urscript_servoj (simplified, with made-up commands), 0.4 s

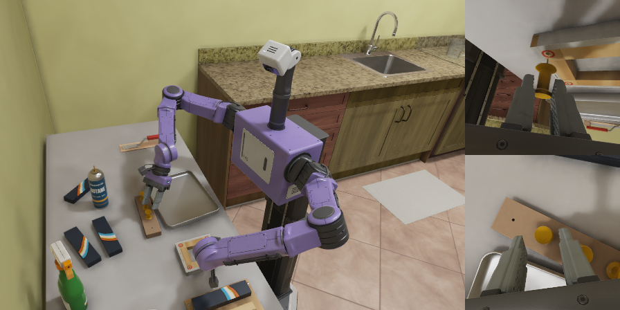R joints 104 52 69 120 -92 -65 -114, 516 -125 86, 44 23 -87, 46 -89 0, 39. L joints 116 53 44 102 122 87 48, 400 185 73, -48 -50 -73, 76 -65 -5, 22. Torso joints 821. Base. Camera 832 818 987, -49 -67 -56, -84 54 8
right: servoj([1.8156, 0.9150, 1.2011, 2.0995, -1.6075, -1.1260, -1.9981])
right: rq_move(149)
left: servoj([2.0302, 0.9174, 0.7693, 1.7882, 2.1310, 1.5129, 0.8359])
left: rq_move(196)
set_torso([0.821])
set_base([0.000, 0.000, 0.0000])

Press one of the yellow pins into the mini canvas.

right: servoj([1.8143, 0.9123, 1.2013, 2.0948, -1.6057, -1.1247, -2.0010])
left: servoj([1.9626, 0.8941, 0.7635, 1.7536, 2.1378, 1.4698, 0.8156])
left: rq_move(255)
set_base([0.000, 0.000, -0.0001])
